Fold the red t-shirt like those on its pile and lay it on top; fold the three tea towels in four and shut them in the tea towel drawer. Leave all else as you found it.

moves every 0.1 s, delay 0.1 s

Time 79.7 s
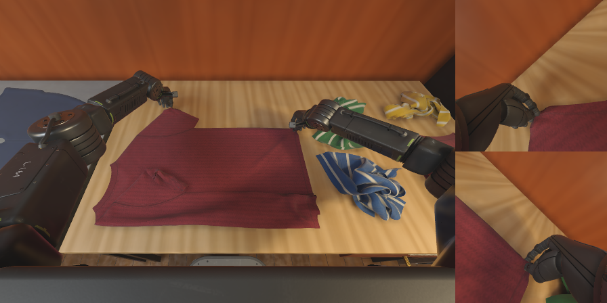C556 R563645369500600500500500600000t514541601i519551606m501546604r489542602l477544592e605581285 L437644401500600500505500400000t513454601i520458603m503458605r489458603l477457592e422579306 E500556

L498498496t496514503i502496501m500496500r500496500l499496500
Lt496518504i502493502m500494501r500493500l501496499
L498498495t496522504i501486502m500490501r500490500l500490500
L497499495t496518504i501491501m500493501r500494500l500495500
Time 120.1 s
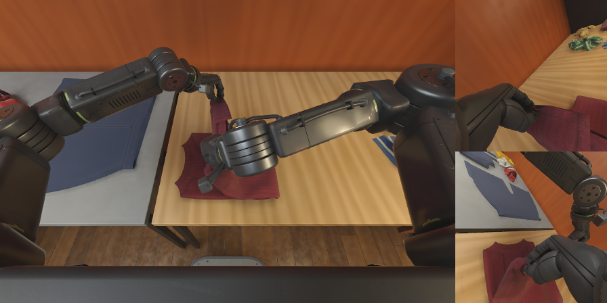C556 R490607308500600499444500583000t514537603i518551606m502548605r489545603l477544592e577559309 L490607366525597500453512412000t516460601i518448606m506451606r489457602l477455592e407572302 E500556

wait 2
R498501499e498496501 L498501499500500499500
R496503499500500499500e494492503 L495503499500500497500
R491507499500500498500e485488506 L490507499500500494500
R486511499500500497500e478485507 L484511499500500491500
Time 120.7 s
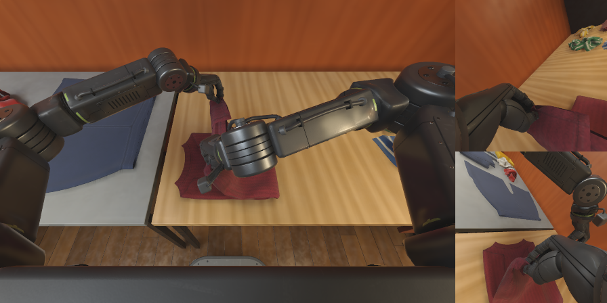C556 R490607308500600500444500583000t514537603i518551606m502548605r489545603l477544592e576557310 L490607366526597500453512412000t516460601i518448606m506451606r489457602l477455592e406572301 E500556

R480515499500500495500e468483509 L478516499500500488500
R476520500500500494500e461484509 L474522499500500485500
R474523500500500493500e453487507 L471525499500500483500
R473525500501500493500e454490506 L470527500500500481500
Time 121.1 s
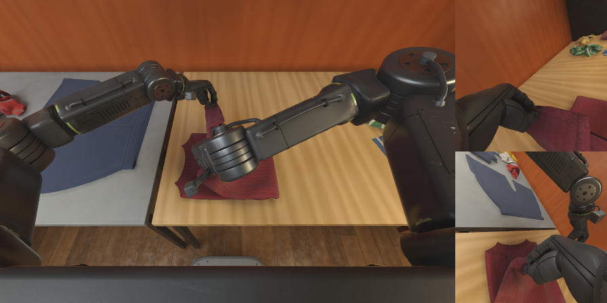C556 R485612309505600499444503583000t514537603i518551606m502548605r489545603l477544592e567553312 L484612366537593499455517413000t516460601i518448606m506451606r489457602l477455592e401576296 E500556

R474526500501500493500e455496504 L470527500500500481500
R475527500501500493500 L471527500501499481500
R476528500500500493500 L473528500501498485500
R476529500500500493500 L474528500501498488500
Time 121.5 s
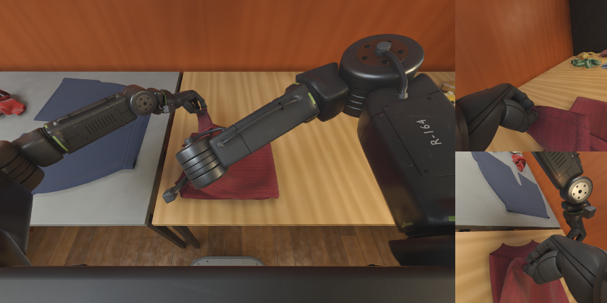C556 R476620309513599500444508583000t514537603i518551606m502548605r489545603l477544592e552551314 L476620366555583499459526413000t516460601i518448606m506451606r489457602l477455592e396583288 E500556

R477529500500500494500e466525497 L476528500500499491500e500520487
R478529500501500494500e470532495 L477528500500500492500e506528485
R479530500501500494500e475538494 L479528500501500493500
R481529499501500494500e477539492 L481527499500500493500
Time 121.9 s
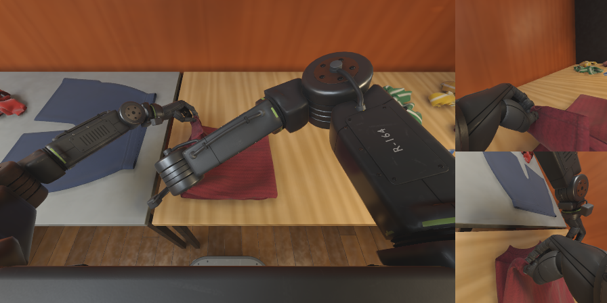C556 R469630309521598499445512583000t514537603i518551606m502548605r489545603l477544592e541558313 L468629366565576500463531412000t516460601i518448606m506451606r489457602l477455592e395591283 E500556

R483526499500500494500e479535491 L483524499500500494500
R487522499500500495500 L487520499500500495500
R491517499 L491515499
R494512499500500498500 L495510499501499498500
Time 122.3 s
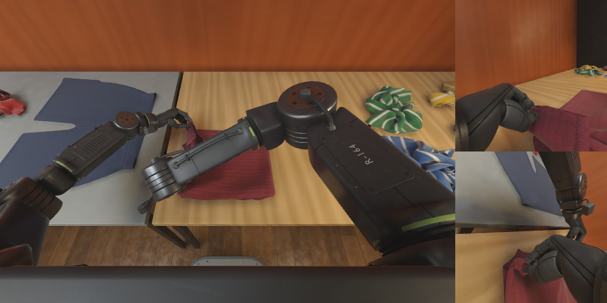C556 R463638310527596500446516583000t514537603i518551606m502548605r489545603l477544592e534569311 L462637366570571499465533412000t516460601i518448606m506451606r489457602l477455592e399599279 E500556

L497505499
L499502499
L500500499500500500500
hold
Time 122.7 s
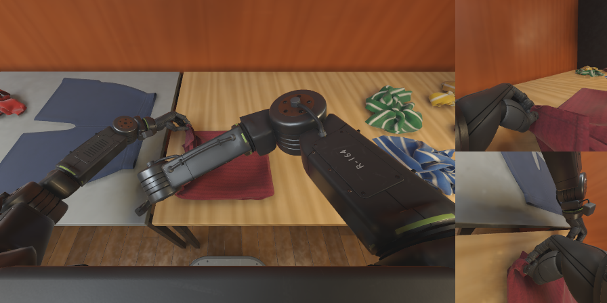C556 R462641310529596499446517583000t514537603i518551606m502548605r489545603l477544592e532571310 L461640366572570500467535412000t516460601i518448606m506451606r489457602l477455592e400601278 E500556

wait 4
L501498499
hold
hold
hold
Rt505533479i499475489m502490495 Lt503472481i499524489m498513493r500499500
Rt502518491i499485494m502495497r500501499l499504500 Lt500486493i499515495m498508496r500496500l500497500
Rt500499500i500496499m501501500r500505499l500505500 Lt498504502i500505499m498502499r500493500l500494500
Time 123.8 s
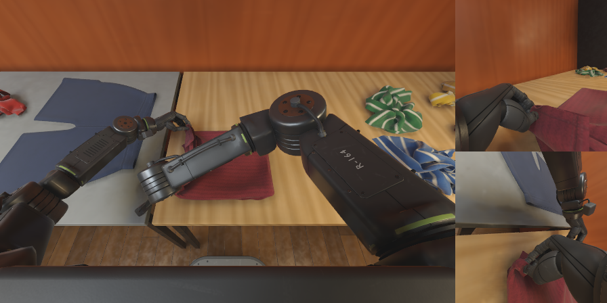C556 R462641310529596500446517583000t514536603i517550606m502548605r489545603l477544592e532571310 L461640366572570500466534412000t516460601i517448606m506451606r489457602l477455592e400601278 E500556

Rt499492501i501500499m500503500r500506499l499508500 Lt497511503i501501500m498498500r500493500l500494500
Rt499491501r501505500l500506500 Lt497512503m499498499l500495500
Rt499492501m500502500 Lt497510501i500501499
Rt500497501m500501500r500501500 Lt499504501
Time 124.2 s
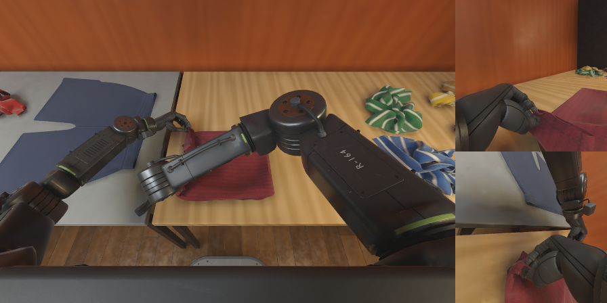C556 R462641310529596499446517583007t513530604i518550605m503550605r489550602l476551592e532571310 L461640366572570500466534412007t513469604i518450606m503450605r489450602l477449592e400601278 E500556

Rm500500501 Lt500501500
Rt500499500i500503500m500502500r500502500l500502500 Lt500501500i500497500m500498500r500498500l500497500
hold
Rt500497500i500504500m500504500r500504500l500504500 Lt500503500i500495501m500496501r500496500l500496500
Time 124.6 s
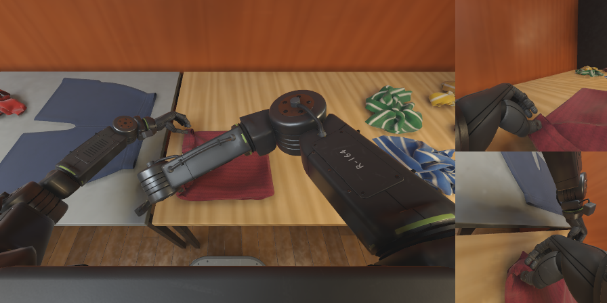C556 R462641310529596499446517583013t513526605i518552605m503552605r490552602l477554592e532571310 L461640366572570500466534412013t512474605i518449605m503448605r489448602l477446592e400601278 E500556

hold
Rt500498500 Li500498500m500498500
hold
Rt500497500i500503500m500503500r500503500l500503500 Lt500503500i500497500m500497500r500497500l500497500
hold
Rm500502500 Lm500498500
